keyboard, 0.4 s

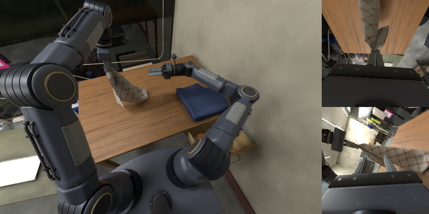R -59 471 538, -100 6 -6, 2 87 49, 50. L -261 385 467, -23 97 -5, 27 1 -96, 2. Base. Head -17 57. Camera 1504, 0 84 54, 100 0 0

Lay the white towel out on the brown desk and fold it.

R> d15 f3 s5 i5 q4 l7 z4 L> a9 r28 s5 k1 e7 j7 x2
